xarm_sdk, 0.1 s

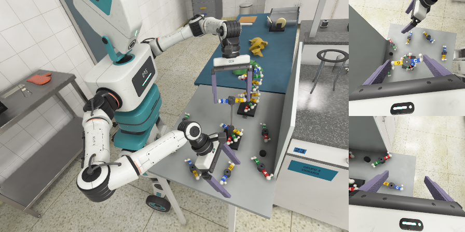R 552 -292 112, 52 -9 -85, -17 -99 0, 128. L 527 -33 268, 6 -40 -91, -99 -16 0, 116. Base. Camera 575 -639 780, -34 65 -68, 94 29 -20
right.set_servo_cartesian([551.9, -292.4, 111.8, -179.9, -32.1, -9.7])
right.set_gripper_position(847)
left.set_servo_cartesian([527.3, -33.0, 268.2, 179.9, -24.1, -80.6])
left.set_gripper_position(768)
base.move(0.0, 0.0, 0.0)

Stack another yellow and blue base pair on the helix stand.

right.set_servo_cartesian([552.0, -292.4, 111.8, -179.9, -32.1, -9.7])
left.set_servo_cartesian([527.3, -33.1, 228.2, 179.9, -23.9, -80.4])
left.set_gripper_position(711)
base.move(-0.2, 0.0, 0.0)
